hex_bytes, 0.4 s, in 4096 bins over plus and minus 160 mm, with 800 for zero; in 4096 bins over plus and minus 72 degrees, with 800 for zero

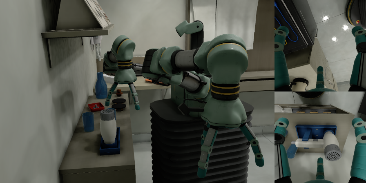R -60 347 1070, 0 100 0, -43 0 -90, 142, tips 0 -82 147, 71 41 147, -71 41 147. L 186 323 551, 0 100 0, -24 0 97, 142, tips 0 82 147, 71 -41 147, -71 -41 147. Base. Camera 545, -1 27 96, 100 4 0

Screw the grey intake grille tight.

9A15C27F87FF80163D000800800800800800800800800800800800800800800800000800800800800800800800800800800800800
